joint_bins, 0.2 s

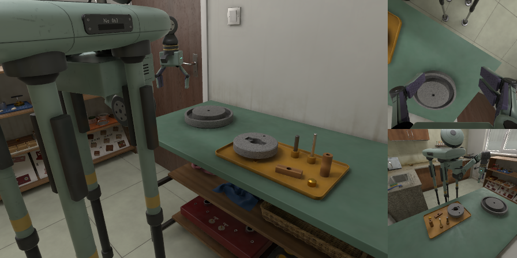R joints -80 113 55 128 51 100 111, 517 32 219, 0 0 -100, -18 98 0, 110. Torso joints 602. Base. Camera -388 -573 474, 80 45 -39, 48 -88 -4

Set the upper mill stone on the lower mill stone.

151 132 130 139 125 117 72 228 128 128 128 128
